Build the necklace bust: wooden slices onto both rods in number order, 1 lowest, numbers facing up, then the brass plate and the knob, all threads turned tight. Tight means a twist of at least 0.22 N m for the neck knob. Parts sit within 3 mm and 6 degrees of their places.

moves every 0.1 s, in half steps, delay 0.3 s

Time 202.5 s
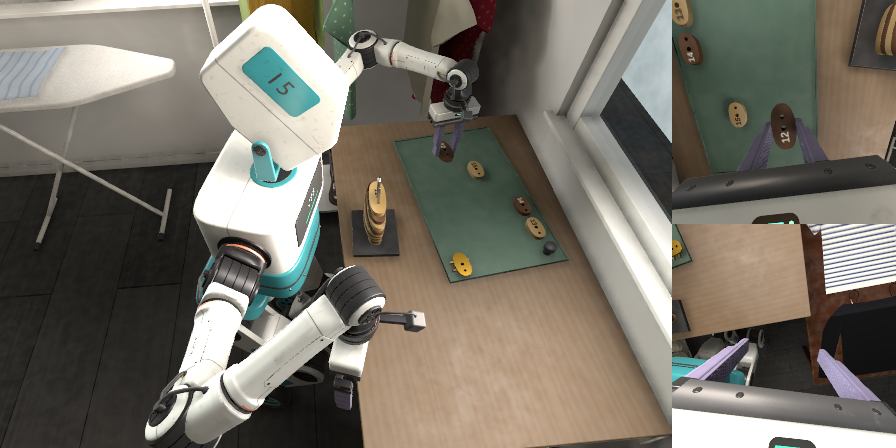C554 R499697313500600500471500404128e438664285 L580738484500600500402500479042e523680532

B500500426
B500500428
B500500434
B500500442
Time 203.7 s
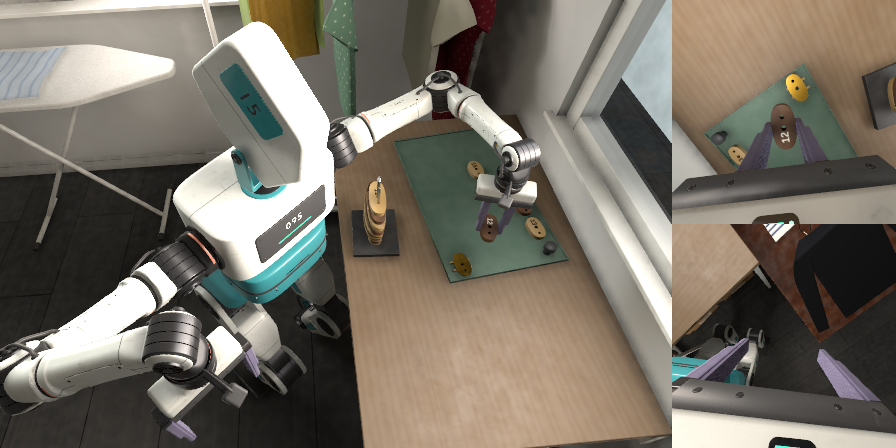C554 R448697301500600500432500426128e381664302 L595738419500600500403500524042e565680487

B500500493
B500500491
B500500490
B500500489
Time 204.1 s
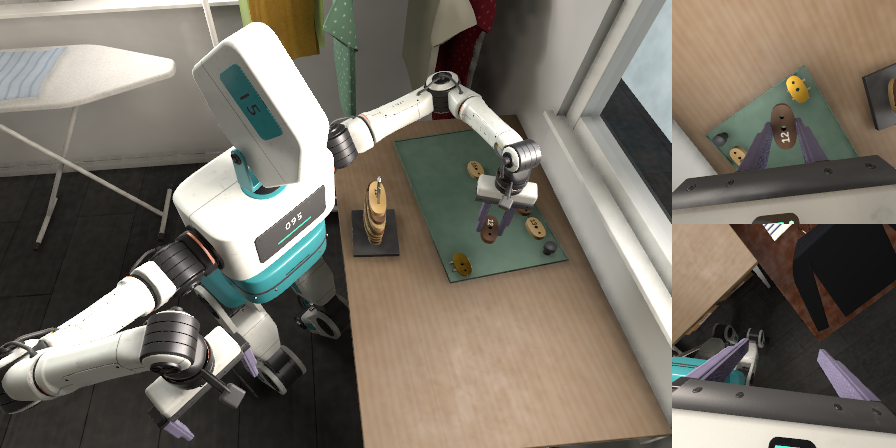C554 R446697301500600500431500427128e380664303 L595738417500600500403500525042e566680486

B500500487
B500500486
B500500485
B500500484
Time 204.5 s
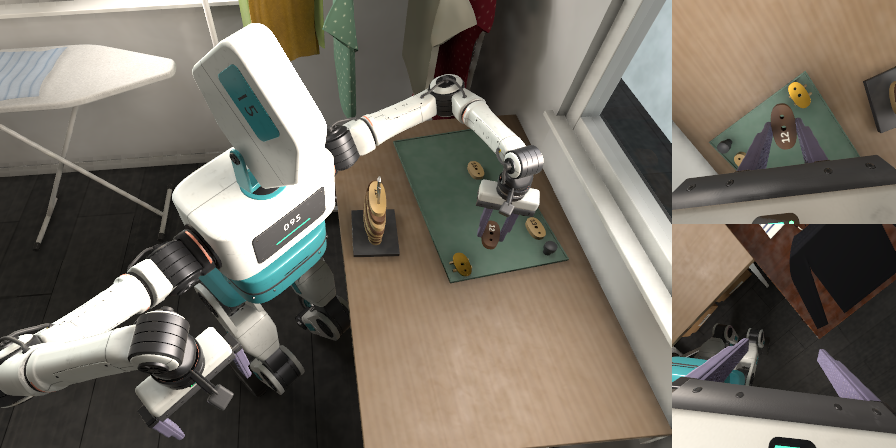C554 R442697301500600500428500430128e376664305 L595738411500600500404500529042e568680481

B500500484
B500500483
B500500483
B500500482
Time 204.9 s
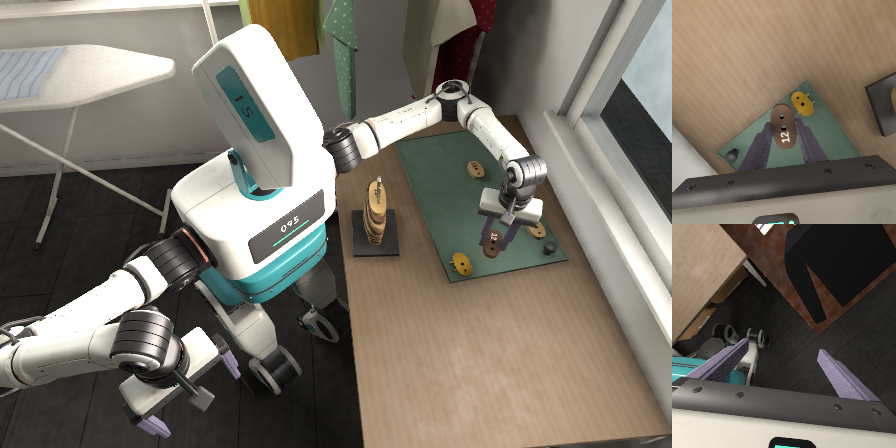C554 R437697301500600500426500433128e371664308 L595738405500600500406500533042e571680476

B500500483
B500500483
B500500483
B500500483
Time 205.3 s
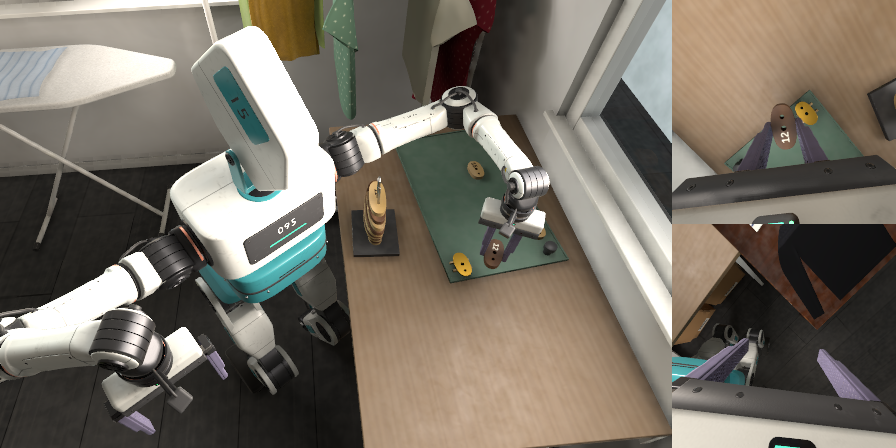C554 R430697302500600500422500438128e365664313 L594738396500600500408500539042e574680469

B500500484
B500500485
B500500486
B500500487
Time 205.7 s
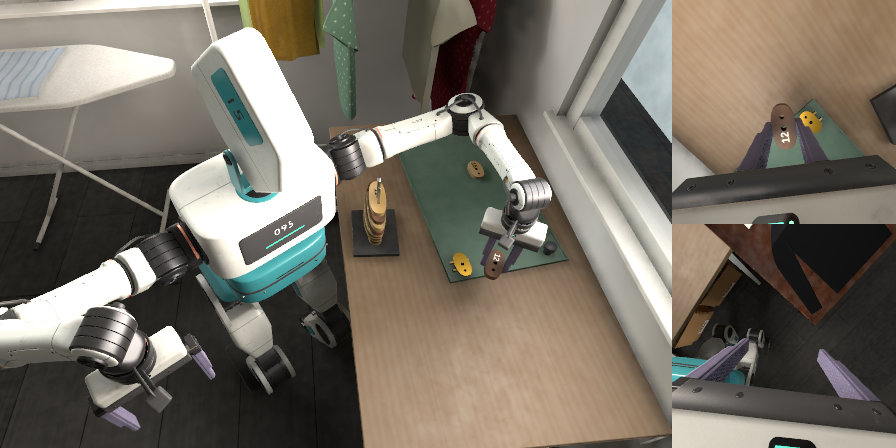C554 R424697303500600500419500442128e360664317 L593738389500600500410500543042e576680462

B500500488
B500500489
B500500491
B500500492
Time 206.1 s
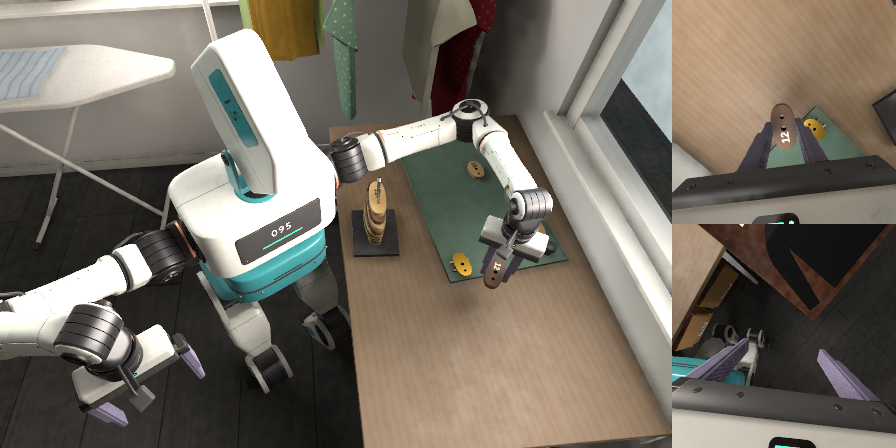C554 R420697304500600500417500445128e356664320 L591738383500600500412500547042e578680457

B500500494
B500500496
B500500497
hold
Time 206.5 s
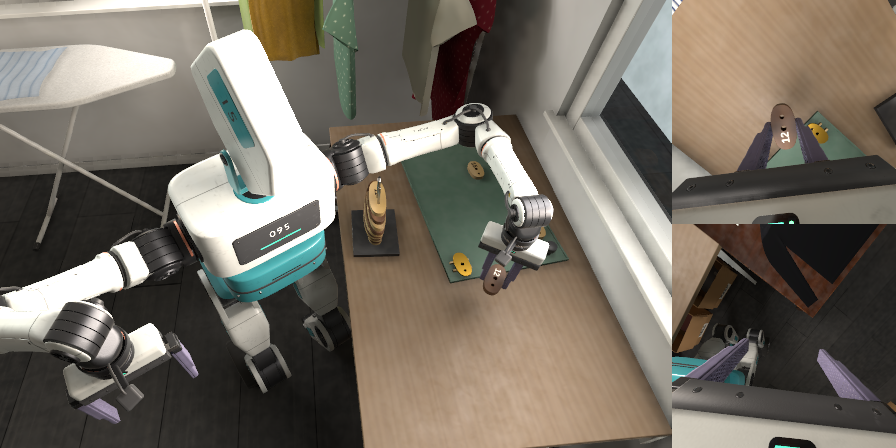C554 R417697305500600500415500447128e353664323 L591738380500600500413500549042e579680454

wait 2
B500500499
B500500498
B500500497
B500500496
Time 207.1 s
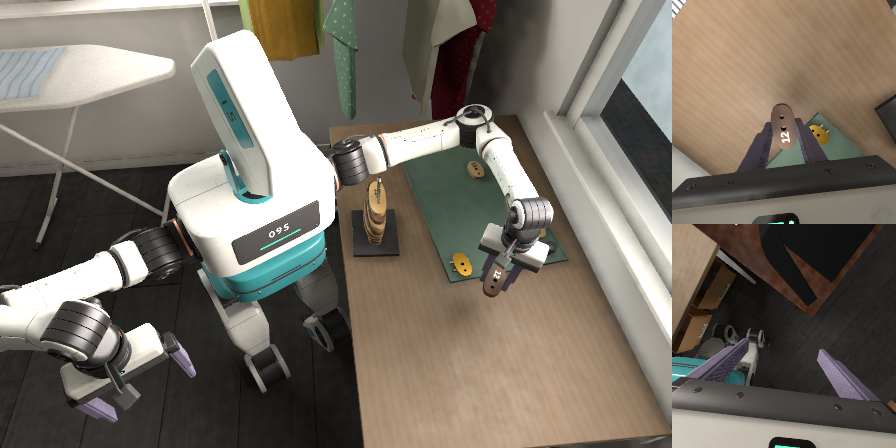C554 R417697305500600500415500447128e353664323 L590738379500600500413500549042e579680453

B500500496
B500500496
B500500495
B500500494
